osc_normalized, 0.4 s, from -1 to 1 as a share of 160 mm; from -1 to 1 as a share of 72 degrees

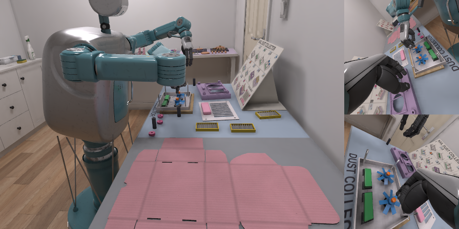R 394 106 80, 0 0 -100, 71 71 0, 0, tips 21 44 81, 17 47 124, 6 43 75. L 431 334 168, 1 0 -100, -34 94 0, 22, tips 15 -28 125, 24 -66 126, 7 -66 125. Base. Camera 513 -970 418, -13 91 -39, 99 11 -6

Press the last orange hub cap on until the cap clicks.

[-0.001, 0.372, 0.007, 0.000, 0.000, 0.000, 1.00, 0.000, 0.000, 0.000, 0.000, 0.000, 0.000, 0.000, 0.000, 0.000, 0.000, 0.000, 0.000, 0.000, 0.000, 0.000, 0.52, 0.000, 0.000, 0.000, 0.000, 0.000, 0.000, 0.000, 0.000, 0.000, 0.000, 0.000, 0.000]
